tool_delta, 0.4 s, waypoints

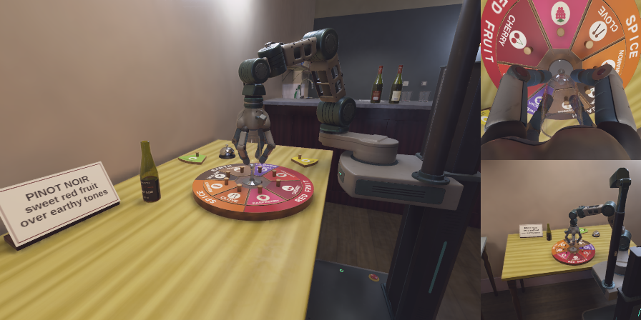R 40 227 735, 0 100 1, -84 0 55, 52, tips 0 -35 157, 36 0 157, 0 36 157, -35 0 158. Base. Camera 342, 0 31 95, 100 0 0

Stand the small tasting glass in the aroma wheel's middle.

R499500510500500500485t500510497i486500495m500485495r514500495 B500500500
